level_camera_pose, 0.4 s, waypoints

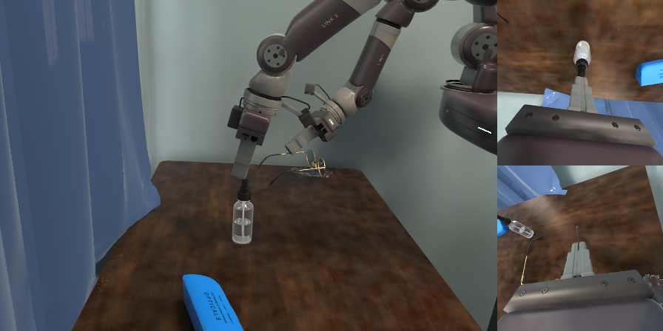R 128 321 1052, -74 61 -30, -21 21 95, 1. L -1 283 761, -24 97 3, -11 0 -99, 0. Camera 432, 2 34 94, 100 -5 0
R532580513426561470479521595001 L500571440476597503489500401000

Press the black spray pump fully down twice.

R532580513426560470478521595000 L500575440476597503489500401000
